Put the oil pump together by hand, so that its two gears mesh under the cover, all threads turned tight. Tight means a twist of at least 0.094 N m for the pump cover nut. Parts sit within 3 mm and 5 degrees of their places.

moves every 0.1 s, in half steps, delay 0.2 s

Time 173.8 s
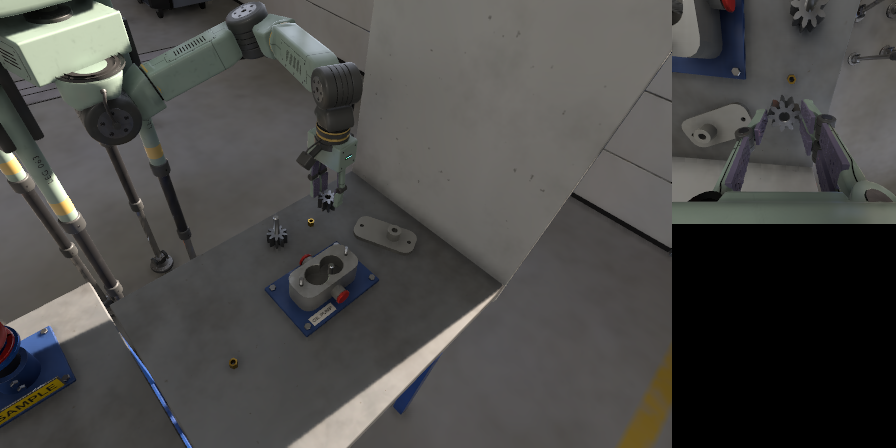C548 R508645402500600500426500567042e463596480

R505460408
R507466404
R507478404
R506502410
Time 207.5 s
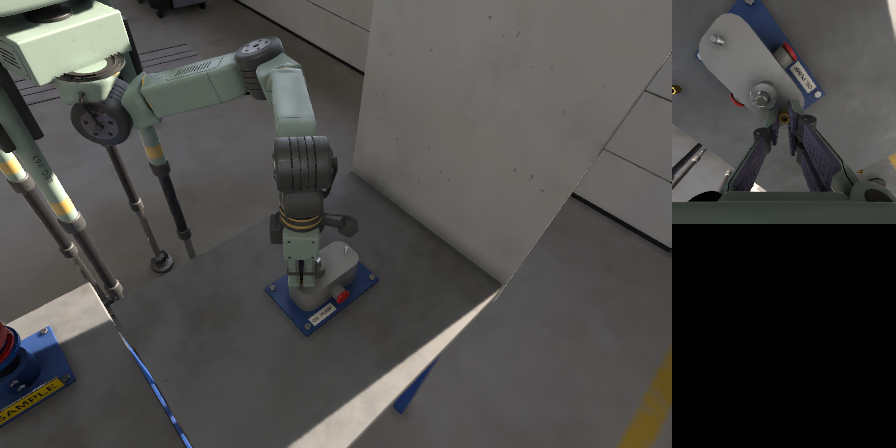C548 R496645352501600500482500402011e474600439

R500500500500616500500
R500500500500618500500
R500500500500616502500
R500500500500618502500e498492498
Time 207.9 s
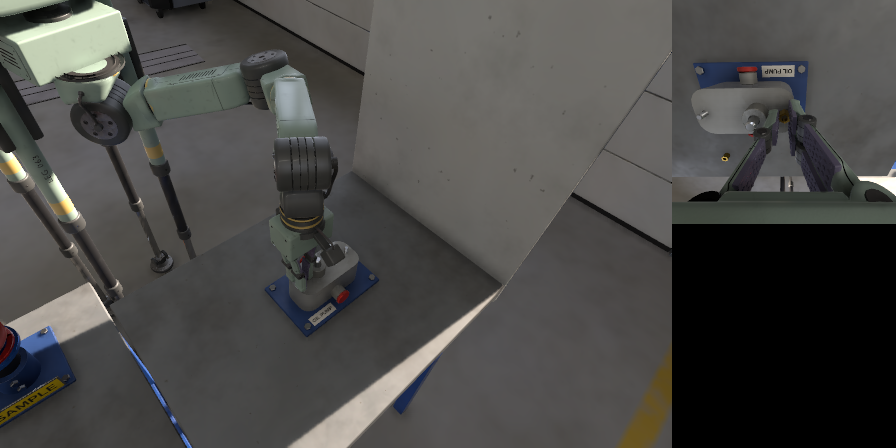C548 R496646352500600500413501451011e475604438

R500500500500618500500
R500500500500618500500
R500500500500608502500
R500500500500572500500e500502500
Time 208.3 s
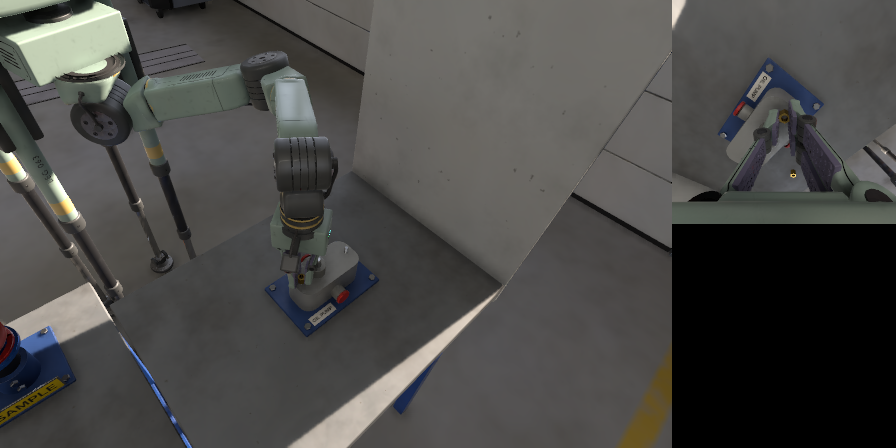C548 R496646352500600500407500538011e475604438

R500500500500530500510
R500500500500508500506e498490500
hold
R500500500500500500500
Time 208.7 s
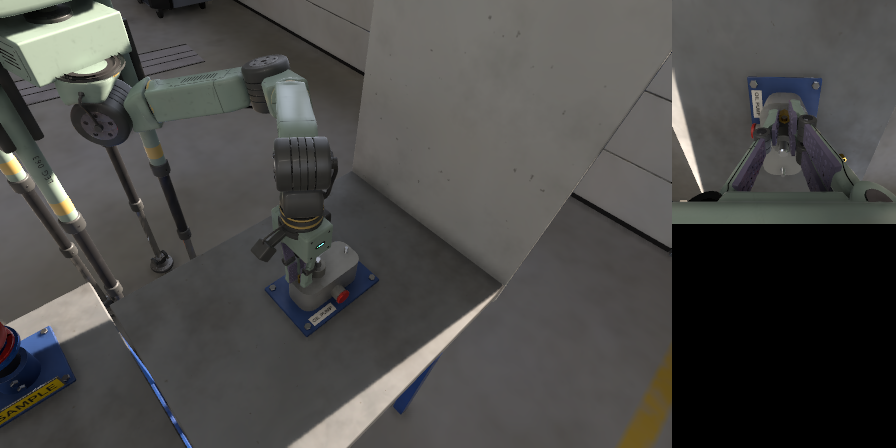C548 R496646352500600500433500574016e475604438

R500498500500492500500
R500486500500450500500
R500476500500406500500
R500480500500388500500
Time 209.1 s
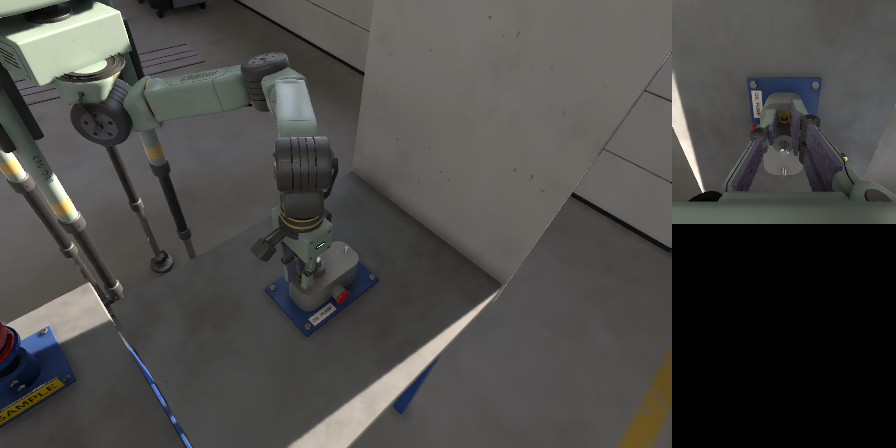C548 R496645352500600500427500569017e475602438

R500490500500384500500
R500496502500382500500
R500498500500382500500
R498500500500382500500
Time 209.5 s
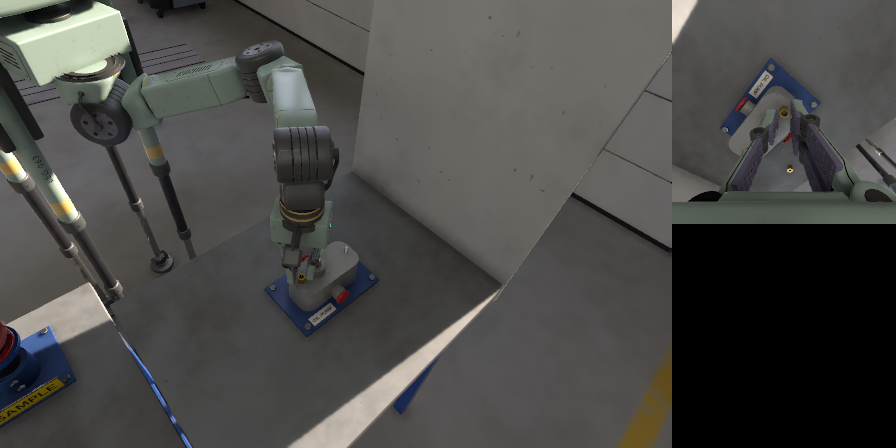C548 R496642352500600500400500491017e473597438

R498500500500382500500
R500500502500382500500
R500500500500384500500e498496500
R500500500500384500500
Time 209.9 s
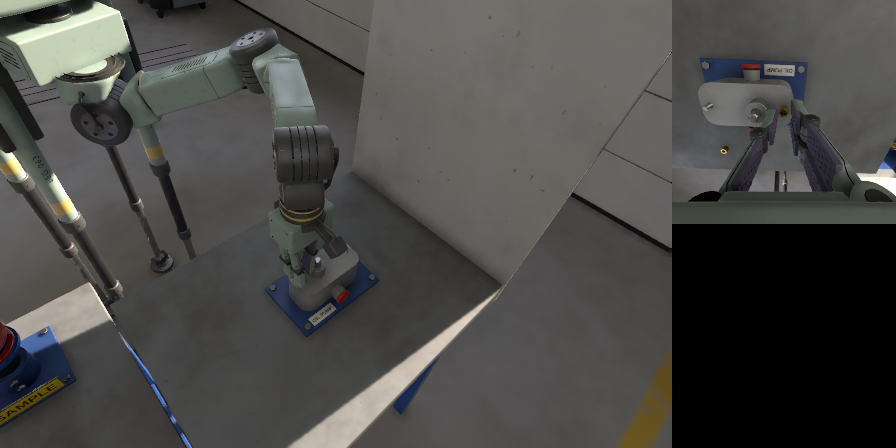C548 R496641352500600500446500416017e471591438

R500500500500380500500e502504500
R500498500500380500500e504506499
R500504500500392500500
R500518500500434500500
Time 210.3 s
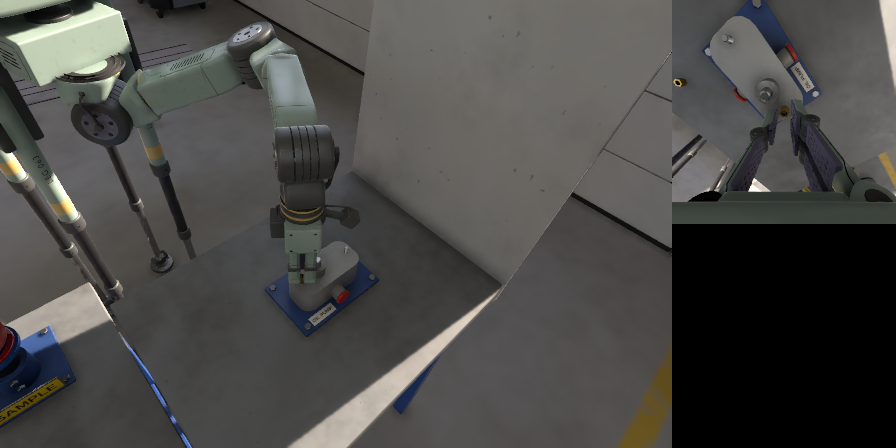C548 R496641352500600500532500405017e471592438

R500528500500476500483
R500522500
hold
hold
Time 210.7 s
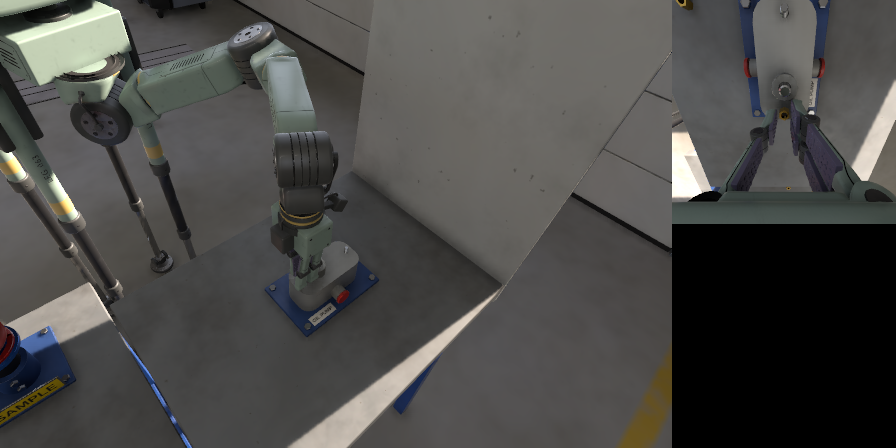C548 R496645352500600500567500426014e471592439

hold
hold
R500500500500508500500
R500500500500550500500
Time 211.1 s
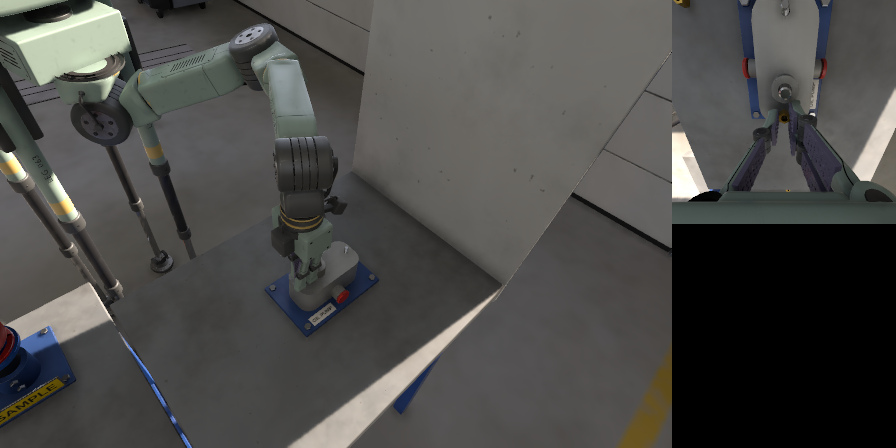C548 R496646352500600500567500426011e471592439

R500500500500594500500
R500500500500614500500
R500500500500618500500
R500500500500618500500
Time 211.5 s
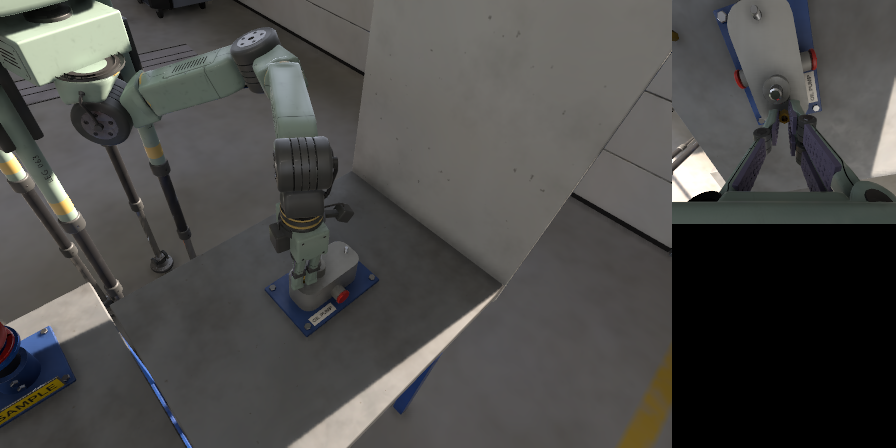C548 R496646352500600500526500403011e473595439

R500500500500614500500
R500500500500616500500
R500500500500616500500
R500500500500616500500
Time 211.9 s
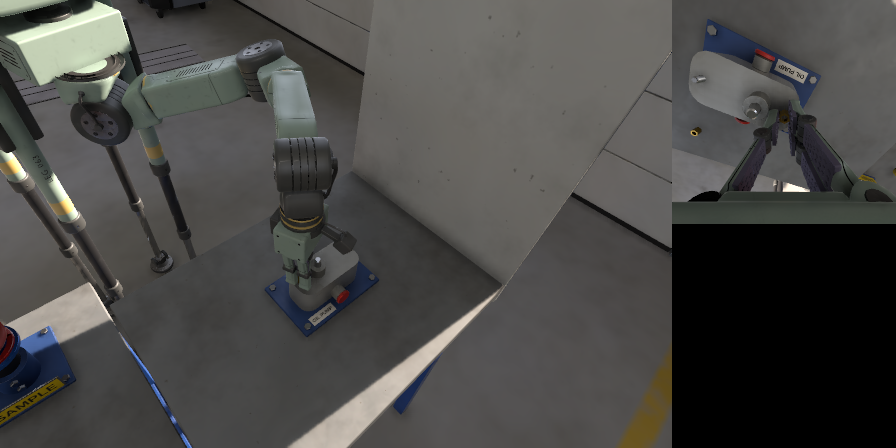C548 R496646352500600500441500419011e474600439

R500500500500618502500e507526493
R500500500500618502500
R500500500500618500500e500498500
R500500500500616500500
